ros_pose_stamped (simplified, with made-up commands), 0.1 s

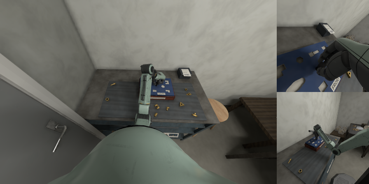R 675 -186 922, 6 -2 -100, 40 -91 4, 15, tips 20 38 148, 31 72 150, 8 73 149, -13 52 68. Base. Camera 104 -3 1544, 60 -2 -80, -3 -100 0
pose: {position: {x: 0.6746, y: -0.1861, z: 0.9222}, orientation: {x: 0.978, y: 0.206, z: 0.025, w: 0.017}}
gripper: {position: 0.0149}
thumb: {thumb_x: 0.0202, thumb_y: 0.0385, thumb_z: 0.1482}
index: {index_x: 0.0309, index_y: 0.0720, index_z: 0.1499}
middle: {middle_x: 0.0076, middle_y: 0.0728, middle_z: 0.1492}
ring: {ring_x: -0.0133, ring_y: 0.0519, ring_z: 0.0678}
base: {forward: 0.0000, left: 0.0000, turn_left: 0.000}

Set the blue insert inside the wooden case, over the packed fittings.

pose: {position: {x: 0.6716, y: -0.1880, z: 0.9211}, orientation: {x: 0.978, y: 0.206, z: 0.026, w: 0.018}}
gripper: {position: 0.0002}
thumb: {thumb_x: 0.0223, thumb_y: 0.0676, thumb_z: 0.1371}
index: {index_x: 0.0284, index_y: 0.0571, index_z: 0.1440}
middle: {middle_x: 0.0070, middle_y: 0.0571, middle_z: 0.1415}
ring: {ring_x: -0.0133, ring_y: 0.0520, ring_z: 0.0678}
base: {forward: 0.0000, left: 0.0000, turn_left: 0.001}
